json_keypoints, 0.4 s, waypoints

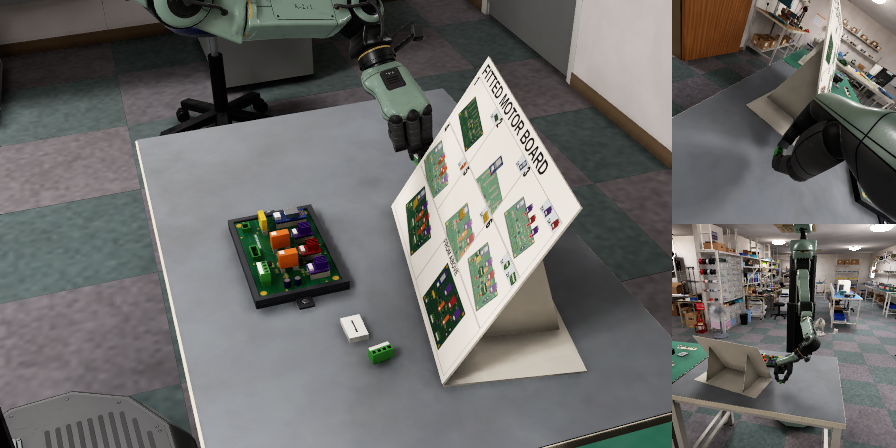R 742 -65 54, 12 -14 -98, -4 -99 14, 1, tips 19 42 149, 21 71 150, 8 52 82, -13 49 72. Base. Camera 160 -1238 819, 28 77 -57, 93 -36 -4
{"arm": {"points": [727.6, -48.3, 171.8, 742.1, -55.0, 52.5, 741.4, -75.5, 55.3], "thumb": [19.2, 42.1, 148.7], "index": [21.2, 71.3, 150.1], "middle": [8.2, 52.4, 81.5], "ring": [-13.5, 48.7, 72.5]}, "base": [0.0, 0.0, 0.000]}

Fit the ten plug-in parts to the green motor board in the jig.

{"arm": {"points": [727.6, -48.2, 219.5, 742.0, -55.2, 100.2, 741.3, -75.0, 102.9], "thumb": [20.4, 51.7, 145.9], "index": [22.4, 63.1, 147.8], "middle": [8.2, 52.6, 76.6], "ring": [-13.5, 50.5, 67.9]}}
